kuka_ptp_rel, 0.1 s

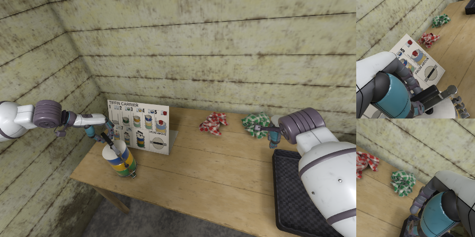R joints 76 60 -66 97 59 -60 33, 767 -361 254, 0 0 -100, 99 10 0, 16, tips 22 40 153, 30 76 155, 6 76 154. L joints 125 88 -123 135 63 -49 37, 496 323 284, -2 -3 -100, -94 34 1, 14, tips 22 -40 153, 31 -74 154, 6 -73 154. Torso joints 542. Base. Camera 255 -301 858, 57 43 -70, 47 -87 -15

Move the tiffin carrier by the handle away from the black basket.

R: GRIP(15.9)
L: GRIP(13.1)
L: SET_thumb({thumb_x 0.1, thumb_y 2.2, thumb_z 0.1})
L: SET_index({index_x 0.1, index_y -1.1, index_z -0.9})
L: SET_middle({middle_x -0.1, middle_y -2.1, middle_z 0.0})
